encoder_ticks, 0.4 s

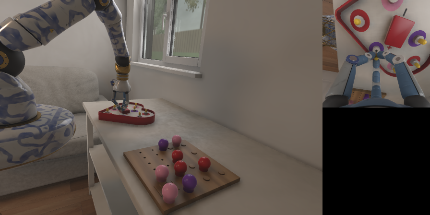R joints -15 45 33 99 -32 46 67, 434 307 78, 0 1 -100, 100 -6 0, 7, tips 0 -11 146, 9 5 147, -11 6 146. Torso joints 535. Camera 287 -603 352, 36 89 -27, 93 -36 8
1879,2558,2428,3177,1682,2569,2811,7,0,-11,146,9,5,147,-11,6,146,535

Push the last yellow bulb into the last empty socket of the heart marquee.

1872,2569,2421,3175,1676,2559,2816,0,0,-3,143,-2,-2,141,-1,0,140,535
